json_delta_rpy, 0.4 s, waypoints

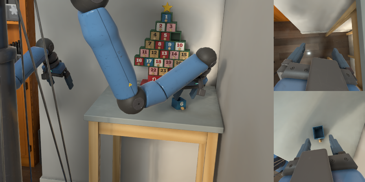R 502 -437 826, 44 37 -82, 63 -78 -1, 65. L 549 149 788, 50 -5 -87, -9 -100 0, 94. Base. Camera -852 -652 1259, 91 28 -30, 30 -95 4

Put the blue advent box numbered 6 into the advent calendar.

{"right": {"position": {"x": 6.4, "y": 6.2, "z": -42.0}}, "left": {"position": {"x": 0.9, "y": 0.3, "z": -0.4}, "rotation": {"roll": 0.0, "pitch": 0.2, "yaw": 0.0}}, "base": {"forward": 0.2, "left": 0.0, "turn_left": 0.0}}
